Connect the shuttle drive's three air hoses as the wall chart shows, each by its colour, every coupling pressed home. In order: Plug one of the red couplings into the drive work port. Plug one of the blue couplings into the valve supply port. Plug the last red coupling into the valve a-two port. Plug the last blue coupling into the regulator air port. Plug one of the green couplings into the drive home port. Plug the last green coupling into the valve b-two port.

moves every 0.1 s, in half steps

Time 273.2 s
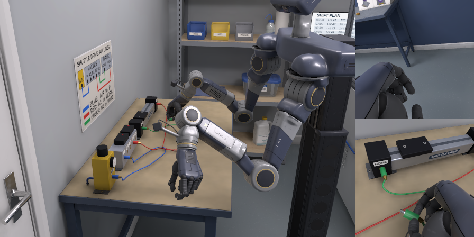C521 R492654634485590460441524577000t518536606i518558608m507545563r490543556l478542551e580646645 L494640463467593488466500594010t517470606i518435608m507456574r490460566l479461559e564640489

R468506449494538497500
R470510449494536497500e446484500
R470512447494536497500
R470512447494538497500
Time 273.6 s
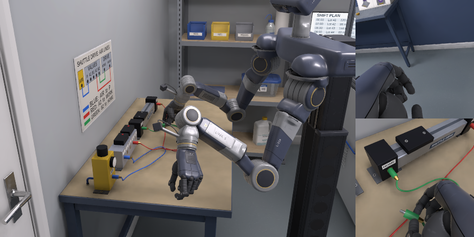C521 R484656623476589461465529589000t518536606i518558608m507545563r490543556l478542551e569643644 L494640463467593488466500594010t517470606i518435608m507456574r490460566l479461559e564640489

R470510449494538497500
R470512449494536499500t503525483i506475479
R470512449494536499500
R472512449494536497500
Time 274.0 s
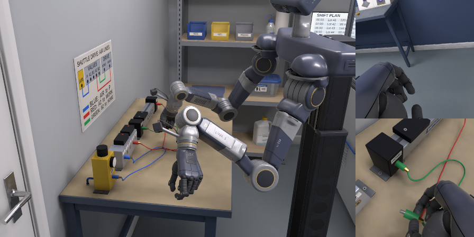C521 R477659611467588465493534594000t518536606i518558608m507545563r490543556l478542551e557640637 L494640463467593488466500594010t517470606i518435608m507456574r490460566l479461559e564640489

R473512453494532497500
R474514463496528498500
R473518477498520500500
R477522490498510500500
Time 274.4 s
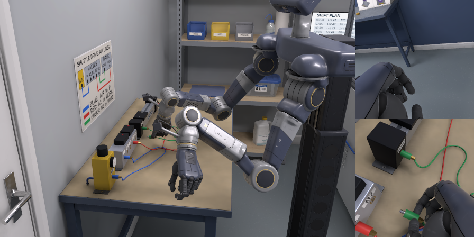C521 R470663602462588471514537592000t518536606i518558608m507545563r490543556l478542551e549636630 L494640463467593488466500594010t517470606i518435608m507456574r490460566l479461559e564640489

R488514499
hold
hold
hold
hold
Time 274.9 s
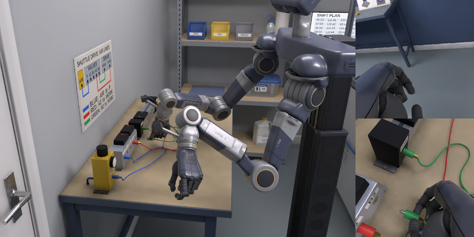C521 R468665602461587470514537592000t518536606i518558608m507545563r490543556l478542551e548635629 L494640463467593488466500594010t517470606i518435608m507456574r490460566l479461559e564640489

hold
hold
R502500502
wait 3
R484498504e484484504
R467498508500500498500
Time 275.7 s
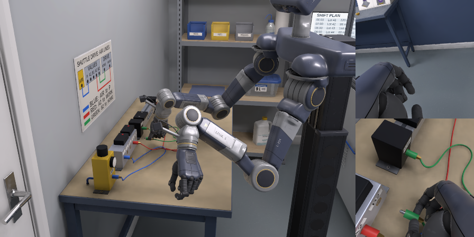C521 R466665603461587470514537592000t518536606i518558608m507545563r490543556l478542551e547634630 L495640463466593488466500594010t517470606i518435608m507456574r490460566l479461559e565640489

R465498508500498498500
R468500505
R474498505t503524483i506475478
R482496504
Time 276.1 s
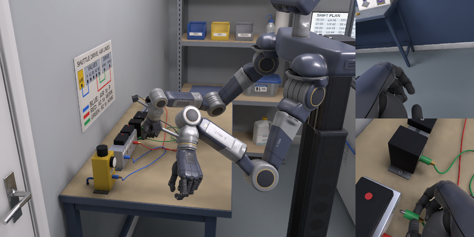C521 R459665604463588470514537592000t518536606i519558608m507545563r490543556l478542551e542630629 L494640463467593488466500594010t517470606i518435608m507456574r490460566l479461559e565640490

R486498503500502498500
R486498503500506498500
R486496502500508498500
R484496504500510498500
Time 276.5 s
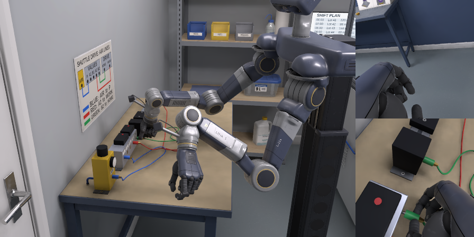C521 R456665604464589471519537591000t517536605i518558608m507545563r490543556l478542551e539627627 L495640463466593488466500594010t517470606i518435608m507456574r490460566l479461559e565640490

R482496504498510500500
R480498504498510500500
R478494504500508500500
R476492505500506500500
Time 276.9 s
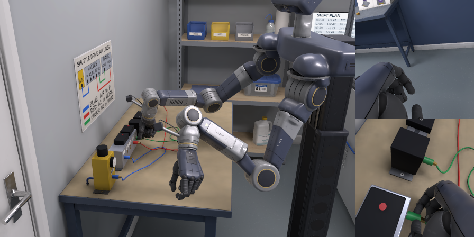C521 R454665605463589474526537589000t514537605i518558608m507545563r490543556l478542551e536624625 L495640463466593488466500594010t517470606i518435608m507456574r490460566l479461559e565640490

R476494505500504500500t507524482i506475480
R480494504
R486494503500496504500
R492494503499492506500
